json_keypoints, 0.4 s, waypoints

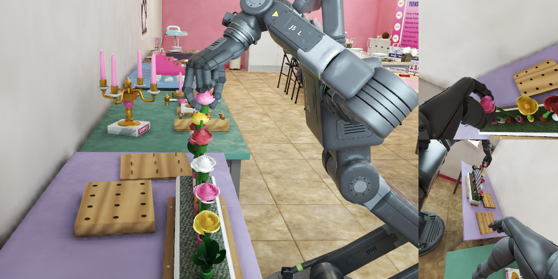R 290 -328 397, 0 0 -100, 50 86 0, 96, tips 15 -12 123, 21 106 124, 4 106 125, -13 107 122, -28 104 102. L 421 409 321, 5 2 -100, -90 -44 -5, 21, tips 15 -25 125, 24 -62 126, 6 -60 126, -10 -42 58, -22 -41 53. Base. Camera 385 1259 501, 2 -96 -29, -100 -3 3
{"right": {"points": [289.5, -328.3, 517.1, 260.4, -378.5, 397.1, 318.8, -278.3, 397.0], "thumb": [14.9, -12.0, 123.1], "index": [21.1, 105.6, 124.2], "middle": [4.0, 106.3, 125.3], "ring": [-12.5, 106.7, 121.6], "little": [-28.2, 104.4, 102.2]}, "left": {"points": [415.0, 406.3, 440.7, 402.6, 399.6, 319.8, 439.5, 417.6, 322.0], "thumb": [15.0, -25.0, 124.6], "index": [23.7, -62.3, 125.6], "middle": [5.9, -60.1, 125.8], "ring": [-9.7, -42.0, 58.1], "little": [-22.0, -40.8, 52.6]}, "base": [0.0, 0.0, 0.000]}

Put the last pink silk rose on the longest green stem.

{"right": {"points": [289.5, -328.3, 517.1, 260.3, -378.5, 397.2, 318.7, -278.3, 397.0]}, "left": {"points": [415.1, 405.8, 430.3, 409.5, 402.5, 309.8, 432.4, 413.7, 311.1], "thumb": [15.3, -30.3, 124.1], "index": [22.9, -57.8, 124.5], "middle": [5.7, -58.0, 125.2], "ring": [-9.7, -42.0, 58.9], "little": [-21.5, -41.4, 53.0]}, "base": [0.0, 0.1, 0.000]}
